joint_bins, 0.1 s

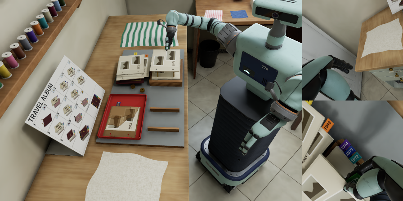R joints -38 54 64 115 -98 105 -91, 270 -482 1026, 68 72 -14, -6 -14 -99, 0, tips 14 34 103, 20 44 106, 5 43 105. L joints 104 83 -56 107 123 -109 85, 496 259 1205, 0 0 -100, -100 0 0, 81, tips 13 10 103, 18 -89 104, 3 -90 105. Torso joints 224. Base. Camera 903 391 1798, -32 -58 -75, -82 56 -8

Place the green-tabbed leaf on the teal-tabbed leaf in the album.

128 128 128 129 128 128 128 0 128 128 128 128 128 128 128 128 128 128 128 128 128 128 128 128 255 128 128 128 128 128 128 128 128 128 128 128 128 128
